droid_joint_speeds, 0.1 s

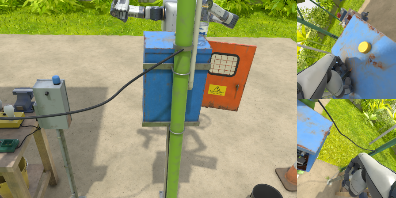R joints 93 98 -41 117 -87 105 -148, 300 -388 1553, 0 0 -100, 97 -26 0, 0, tips 17 37 105, 20 49 107, 7 44 66, -10 42 59, -21 40 53. L joints 97 17 -64 80 88 -77 -25, 500 -52 1518, 33 3 -94, -12 99 -1, 13, tips 18 -27 106, 17 -66 107, 6 -43 74, -10 -40 66, -21 -39 60. Torso joints 943. Camera 1777 -324 2029, -82 5 -57, 4 100 3

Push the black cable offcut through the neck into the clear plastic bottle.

[0.00, 0.00, 0.00, 0.00, 0.00, 0.00, 0.00, 1.00, 0.000, 0.000, 0.000, 0.000, 0.000, 0.000, 0.000, 0.000, 0.000, 0.000, 0.000, 0.011, 0.000, 0.000, 0.000, 0.00, 0.00, 0.00, 0.00, 0.00, 0.00, 0.00, 0.90, 0.000, -0.043, -0.001, 0.010, 0.050, 0.000, 0.000, 0.000, 0.000, 0.000, 0.000, 0.000, 0.000, 0.000, 0.000, 0.000]
